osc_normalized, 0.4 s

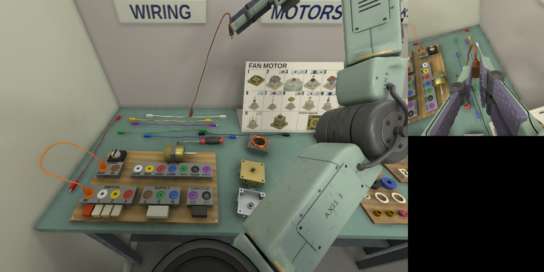R 762 -78 425, 27 73 -63, 94 -34 0, 10. Base. Camera 239 2 503, 73 2 -69, 2 -100 0

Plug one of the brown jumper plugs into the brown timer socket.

[0.000, 0.000, 0.000, 0.000, 0.000, 0.000, 1.00, 0.000, 0.254, 0.000]
